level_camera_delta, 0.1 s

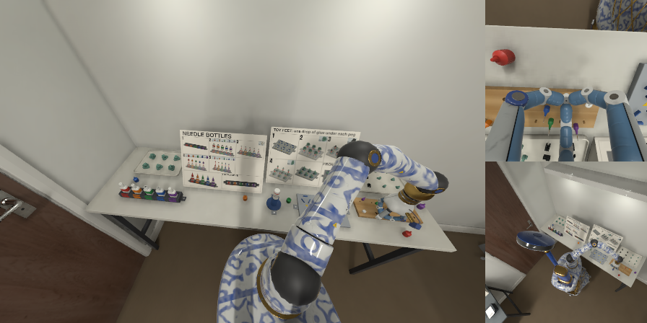R 607 685 313, -2 100 0, -83 -2 56, 9, tips 0 -12 132, 11 6 132, -10 6 133. Base. Camera 1508, 0 73 69, 100 0 0

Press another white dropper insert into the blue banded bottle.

R497498500500500500491t500506496i492495494m508495494 B511536500
